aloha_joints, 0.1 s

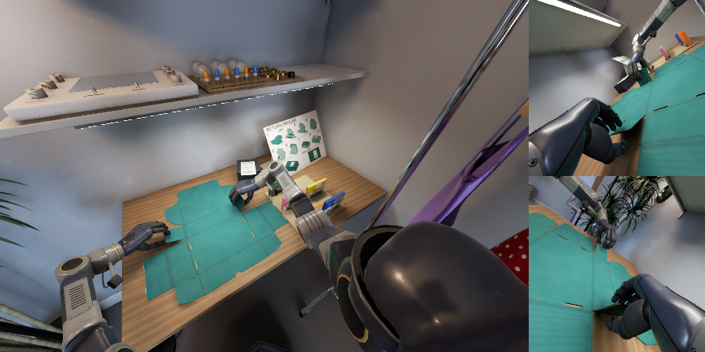R joints 27 54 -23 32 76 -82 -92, 627 -227 38, 12 31 -94, 34 88 34, 26, tips 15 26 125, 21 67 125, 4 67 125, -12 68 122, -28 70 109. L joints 0 38 22 48 58 -78 -93, 624 97 32, 26 -50 -83, -37 74 -56, 25, tips 15 -27 124, 21 -67 125, 4 -68 126, -12 -68 122, -28 -70 109. Torso joints 580. Base. Camera 108 -45 651, 66 -40 -64, -52 -86 0
[-0.001, 0.671, 0.391, 0.830, 1.016, -1.363, -1.617, 0.26, 0.015, -0.027, 0.124, 0.021, -0.067, 0.125, 0.004, -0.068, 0.126, -0.012, -0.068, 0.122, -0.028, -0.070, 0.109, 0.477, 0.940, -0.399, 0.560, 1.321, -1.425, -1.607, 0.27, 0.015, 0.026, 0.125, 0.021, 0.067, 0.125, 0.004, 0.067, 0.125, -0.012, 0.068, 0.122, -0.028, 0.070, 0.109, 0.580, 0.000, 0.000, 0.000]

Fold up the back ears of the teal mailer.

[-0.010, 0.668, 0.388, 0.835, 1.012, -1.353, -1.611, 0.26, 0.015, -0.027, 0.124, 0.021, -0.067, 0.125, 0.004, -0.068, 0.125, -0.012, -0.068, 0.122, -0.028, -0.069, 0.109, 0.473, 0.938, -0.399, 0.561, 1.321, -1.422, -1.607, 0.27, 0.015, 0.027, 0.124, 0.021, 0.067, 0.125, 0.004, 0.067, 0.124, -0.012, 0.068, 0.122, -0.028, 0.071, 0.109, 0.580, 0.000, 0.000, 0.000]
